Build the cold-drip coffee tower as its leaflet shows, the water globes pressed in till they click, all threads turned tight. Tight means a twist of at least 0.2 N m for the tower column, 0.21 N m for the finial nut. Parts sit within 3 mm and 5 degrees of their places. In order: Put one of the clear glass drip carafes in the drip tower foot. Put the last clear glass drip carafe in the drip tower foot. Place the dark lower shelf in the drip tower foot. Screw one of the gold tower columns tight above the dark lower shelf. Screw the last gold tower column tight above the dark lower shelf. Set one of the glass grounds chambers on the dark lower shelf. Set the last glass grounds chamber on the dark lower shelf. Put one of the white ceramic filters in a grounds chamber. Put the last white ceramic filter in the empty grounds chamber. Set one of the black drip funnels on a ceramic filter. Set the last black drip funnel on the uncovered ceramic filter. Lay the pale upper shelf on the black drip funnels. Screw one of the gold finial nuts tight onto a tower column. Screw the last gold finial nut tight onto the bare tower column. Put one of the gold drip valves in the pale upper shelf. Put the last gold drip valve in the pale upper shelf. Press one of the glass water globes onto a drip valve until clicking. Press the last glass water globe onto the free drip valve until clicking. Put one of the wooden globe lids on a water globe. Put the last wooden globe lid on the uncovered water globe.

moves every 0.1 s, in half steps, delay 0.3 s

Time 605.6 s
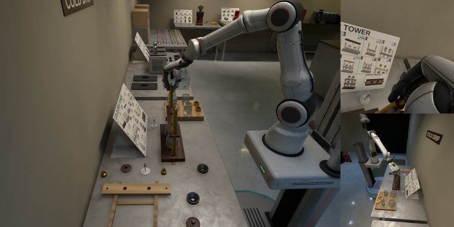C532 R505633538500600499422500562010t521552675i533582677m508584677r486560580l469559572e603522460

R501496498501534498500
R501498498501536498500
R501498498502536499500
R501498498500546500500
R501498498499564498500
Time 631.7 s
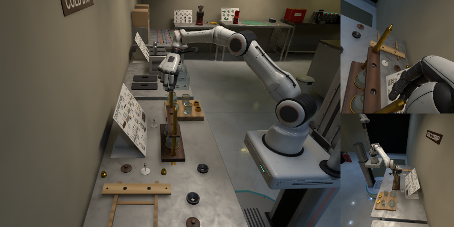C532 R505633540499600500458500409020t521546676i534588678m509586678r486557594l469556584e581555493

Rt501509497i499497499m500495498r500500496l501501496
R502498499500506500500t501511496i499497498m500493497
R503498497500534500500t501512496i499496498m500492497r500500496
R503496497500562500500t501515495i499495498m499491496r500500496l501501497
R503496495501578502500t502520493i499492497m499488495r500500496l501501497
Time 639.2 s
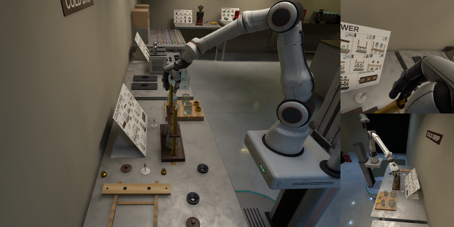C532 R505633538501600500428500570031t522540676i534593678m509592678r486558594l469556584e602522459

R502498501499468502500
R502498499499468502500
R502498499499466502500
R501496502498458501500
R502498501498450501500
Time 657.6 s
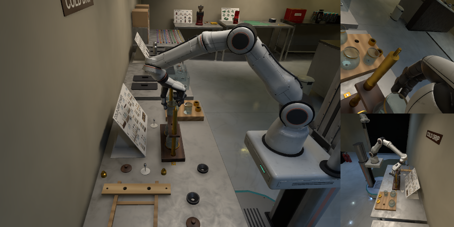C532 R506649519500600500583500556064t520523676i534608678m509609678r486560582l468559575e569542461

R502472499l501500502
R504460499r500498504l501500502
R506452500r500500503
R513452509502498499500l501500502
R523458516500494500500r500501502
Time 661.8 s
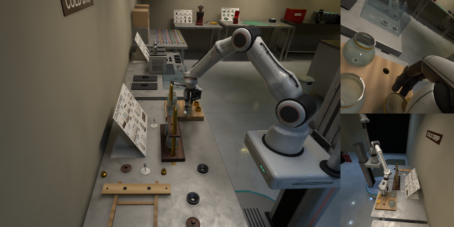C532 R536683579500600500528500596070t521520676i534612678m509612678r486557594l470556585e582548489

Rt500504500i500495500m500495500
Rt500504500i500495500m500495500
Rt500499500i500495500m500495500
Ri500495500m500495500
Rt500501500i499500500m500499500
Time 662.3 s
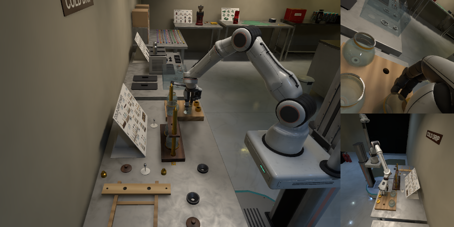C532 R536683579500600500528500596056t521527677i534604678m509603678r486557594l470556585e582548489

Rt501510499i499499500m500498499r500501498l500500498
Rt501518498i499496499m500495498r500500496l500500496
R501496498t501521496i499492498m500492497r500500496l501500496
R501486498t501518497i499491498r500500496l501501496
R501472498t501519496i499489498m499489497r500500496l501501496
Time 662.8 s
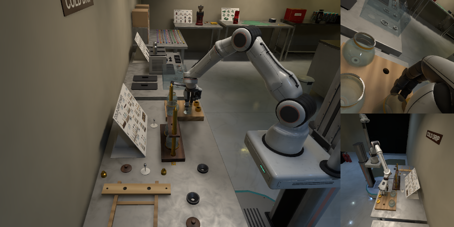C532 R536683579500600500528500596052t521527677i533601678m509601678r486557593l470556584e582548489

R499458498r500500496
R501450496r499501496l500501497
R501444487r499501496l500501497
R501442475
R501442460m500490497r500501496l500501497
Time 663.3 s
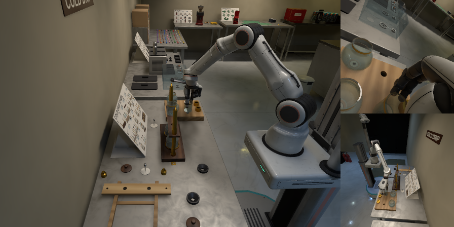C532 R536677578500600500528500596050t521529676i534600678m509600678r487557586l470557578e584546487

R502444448
R501450429
R501456415r499502499l500501499
R502460404498502499500
R499464401498504499500
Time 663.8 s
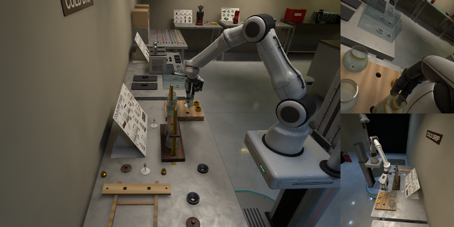C532 R536662569499600501528499596050t521529676i534600678m509600678r486558581l469559573e589536478

R494466396498512499500r500502499
R488468397498520499500
R479466400496524499500
R471468402496524499500
R463468404496524499500
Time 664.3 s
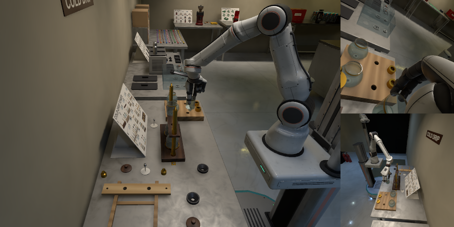C532 R535652543499600501534499594050t521529676i534600678m509600678r486560580l469560573e595525462

R457468406496526499500
R451468412496526499500
R445470414496526499500
R441472415496526499500
R440476417498524499500
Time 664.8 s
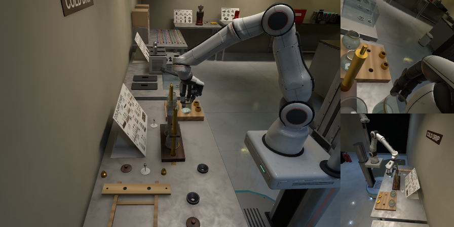C532 R526643517499600501555499583050t521529676i534600678m509600678r486561579l469560573e593523452

R446486426498518501500
R456498439496510501500
R473514462496504501500
R486524481498502501500
R496518495
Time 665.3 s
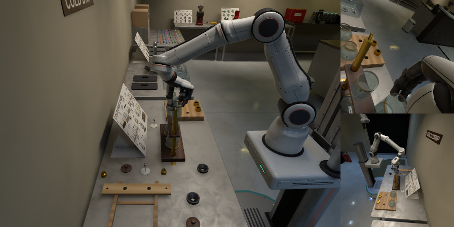C532 R511637496500600501571499570050t521529676i534600678m509600678r486561579l469560573e583528448

hold
hold
R502502499
R502508499
R502510501
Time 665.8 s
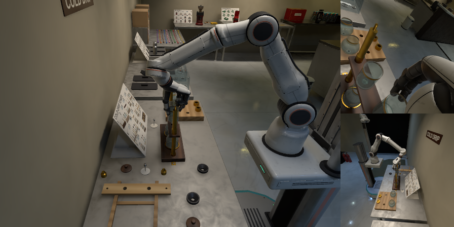C532 R508641492500600501572499569050t521529676i534600678m509600678r486561579l469560573e578531447

R502510501
R502518501
R502526499
R502524499
R502516499
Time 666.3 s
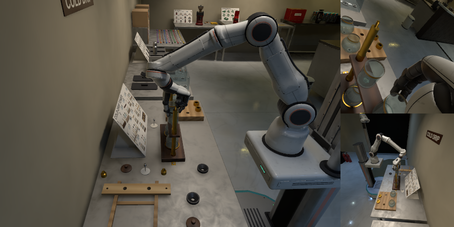C532 R508644492500600500572500569050t521529676i534600678m509600678r486561579l469560573e577531447

R502506499
R504502499
hold
hold
R502500499t502515498i499492499m500493498
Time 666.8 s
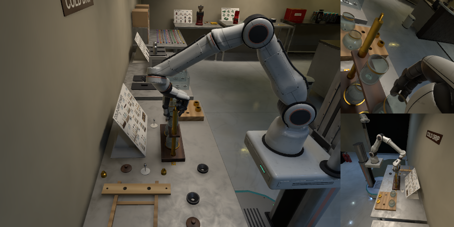C532 R508649492500600500572500569050t521529676i534600678m509600678r486561579l469560573e575533447

Rt500505499i500497499m500497499
Rt500499500i500501500m500501500
Rt500499500i500501500m500501500
Rt500499500i500502500m500502500
Rt500498500i500502500m500502500
Rt500495500i500507500m500507500r500499502l500499502
Rl500500504
Rt500498500r500497508l500498505
Rt501501500r500498506l501497508
R502496501t501500500i500502500m500502500r500499504l502496505
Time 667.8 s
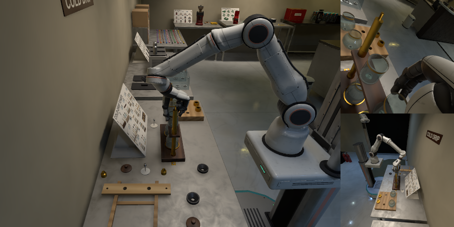C532 R508649492500600500572500569061t521524677i534606678m509606678r486560581l468559574e575533447

R502484501t500497500i500505500m500504500r500500503l501499503
R502472499r500500503l501500503
R501456498t500497500i500503500
R499446498t500504500i500496500m500496500r500499505l501499503
R495438497t500510500i500490500m500490500
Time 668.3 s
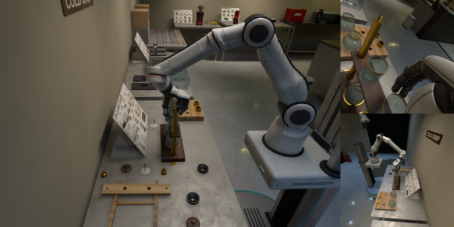C532 R508647492500600500572500569069t521521677i534612678m509612678r486558588l469556581e576533447

R486436494t500513500i500488500m500487500
R478450487t500511500i500487500m500487500
R469468484500500500500t500510500i500487500m500487500
R457492479t500509500i500493500m500494500
R447512473t500508500i500494500m500494500
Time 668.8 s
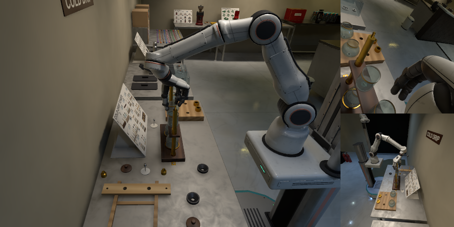C532 R506632491500600500572500569050t521530677i534603678m509602678r486557593l470555585e580530446

R440532469t500501499i500497499m500497499l500500499
R434546462t501506498i499493499m500493498r500501497l500501497
R438556455t500499500i500499500m500499500r500501500l500501500
R441560446t500506499i499498499m500498499r500500499l500500499
R452558439t501511498i499496499m500496499r500501497l501500497
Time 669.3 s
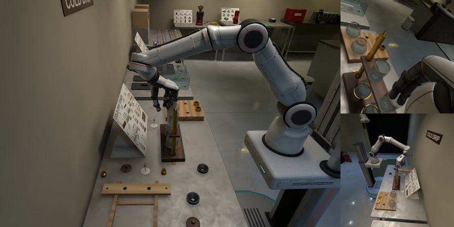C532 R492634484501600501572499569029t521541676i534591678m509590678r486557593l470555584e570537445

R460558432t500498500i500501500m500501500r500500501l501500501
R471558425t500501500i500499500m500499500r500500501l501500501
R481560422t499494502i501504501m500504501r500500503
R486562427m500503501r500500501l500500501
R490564434m500503501
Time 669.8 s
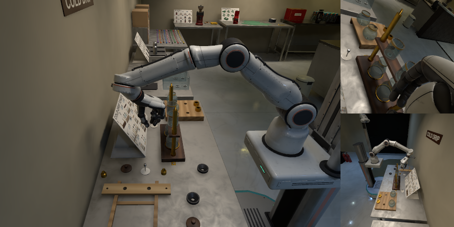C532 R478650468501600501572499569019t522547675i533587677m509587677r486558592l470556583e556552439

R494566448
R495572458
R496578470
R498584478
R501572487
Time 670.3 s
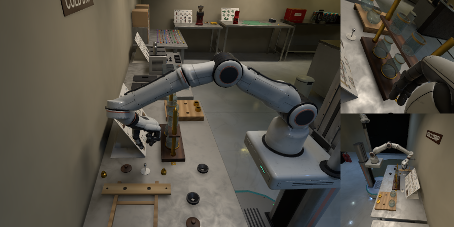C532 R475668451501600501572499569026t521543676i534590678m509590678r486557593l470556584e549563431

R503552495
R502526499
hold
R501498502498500501500
hold
